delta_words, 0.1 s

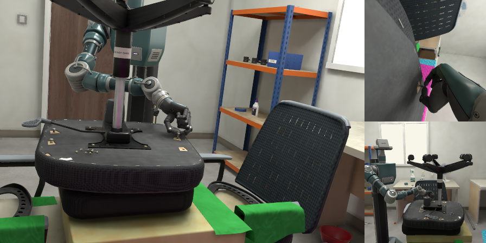R 24 311 1245, 7 61 -79, 100 0 8, 0, tips 17 35 106, 19 54 108, 7 44 68, -10 42 60, -21 40 55. Camera 1144, 2 21 98, 99 -11 0

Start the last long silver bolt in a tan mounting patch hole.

R down 1 away 2t500503499i501496498m500500500r500499500l500500500
